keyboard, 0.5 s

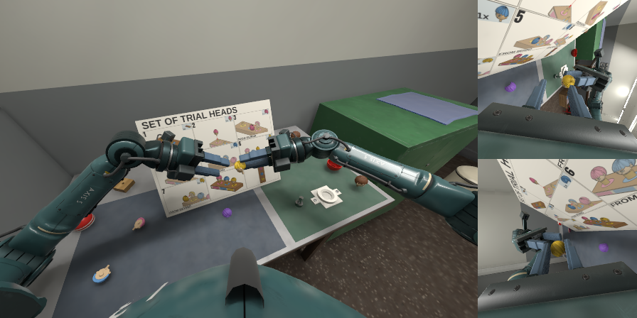R 18 300 329, -97 26 -5, 23 94 25, 28. L -52 302 309, 80 52 28, 57 -82 -9, 43. Base. Camera 473, 0 66 75, 100 0 0

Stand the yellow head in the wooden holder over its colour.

R> a9 f5 s4 i39 q14 l3 x3
